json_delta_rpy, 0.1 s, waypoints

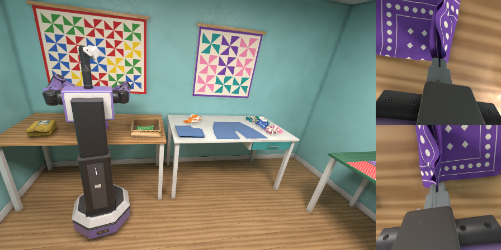R 503 -58 127, -21 -1 -98, 10 99 -4, 3. L 353 -38 131, 33 -10 -94, -22 -97 3, 2. Base. Camera -1507 -143 881, 83 -39 -39, -38 -92 9

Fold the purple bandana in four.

{"right": {"position": {"x": -8.4, "y": -32.6, "z": 0.4}, "rotation": {"roll": -0.1, "pitch": 0.7, "yaw": -3.6}, "grip": 0.05}, "left": {"position": {"x": -6.9, "y": -23.6, "z": 0.2}, "rotation": {"roll": -0.6, "pitch": 0.0, "yaw": -2.1}, "grip": 0.00}, "base": {"forward": 2.4, "left": 0.1, "turn_left": 3.2}}
